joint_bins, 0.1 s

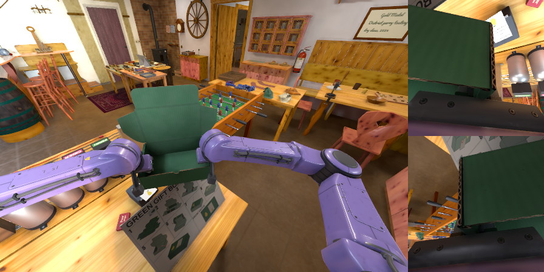R joints 88 42 100 119 -81 -111 110, 514 -104 326, 52 0 -86, 0 100 0, 13. L joints 107 50 81 121 -78 -94 102, 514 146 322, 48 0 -88, 0 100 0, 13. Torso joints 838. Base. Camera 135 -17 766, 77 -15 -63, -19 -98 0

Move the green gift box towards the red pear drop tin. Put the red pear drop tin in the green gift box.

128 128 128 128 128 128 128 0 128 128 128 128 128 128 129 0 128 128 128 140
